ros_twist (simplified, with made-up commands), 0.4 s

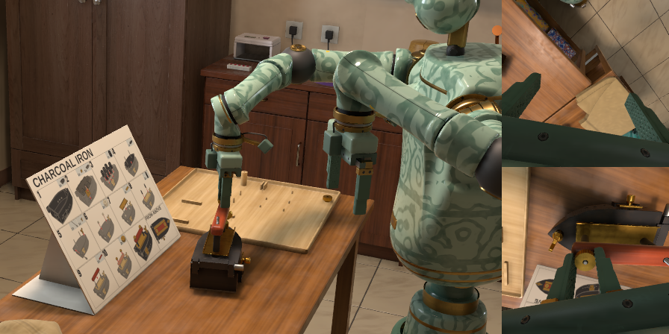R 532 -18 941, 1 1 -100, -21 98 1, 25. L 315 363 1117, 0 -1 -100, -30 96 -1, 110. Base. Camera 499 1714 1635, -1 -94 -33, -100 -1 6

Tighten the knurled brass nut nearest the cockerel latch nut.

right_twist: {linear: {x: 0.000, y: 0.000, z: -0.001}, angular: {x: 0.00, y: 0.01, z: -0.74}}
right_gripper: {position: 0.038}
left_twist: {linear: {x: 0.000, y: 0.000, z: 0.000}, angular: {x: 0.00, y: 0.00, z: 0.00}}
left_gripper: {position: 0.110}
cmd_vel: {linear: {x: 0.000, y: 0.000}, angular: {z: 0.000}}
